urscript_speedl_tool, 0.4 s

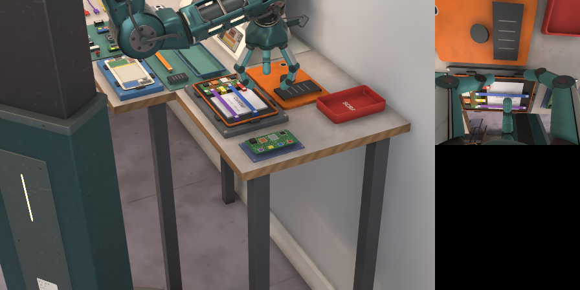R 78 774 1397, 0 100 0, -5 0 -100, 60, tips 0 -33 143, 36 21 149, -34 20 147. Base. Camera 836, -2 56 83, 100 4 0

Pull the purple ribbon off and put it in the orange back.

speedl(in_tool([-0.086, 0.108, -0.002, 0.02, 0.00, 0.67]), a=5)
rq_move(182)
set_thumb([0.000, -0.003, 0.001])
set_index([-0.032, -0.017, -0.017])
set_middle([0.030, -0.017, -0.011])
set_base([0.000, 0.000, 0.000])
